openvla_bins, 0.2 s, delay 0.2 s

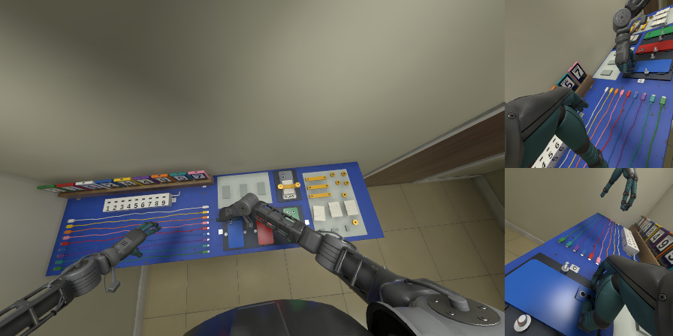R -117 268 864, 1 48 87, -99 10 -4, 21, tips 17 22 107, 17 71 108, 7 44 74, -10 40 66. L -423 299 691, 0 37 93, -44 84 -33, 96, tips 15 12 123, 21 -106 124, 4 -106 125, -13 -107 122. Base. Head -9 69. Camera 908, 0 -36 -93

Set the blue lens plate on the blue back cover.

129 127 127 136 127 129 56 128 128 128 128 128 128 128 128 128 128 128 128 128 128 128 128 128 128 255 128 128 128 128 128 128 128 128 128 128 128 128 128 128 128 128 128
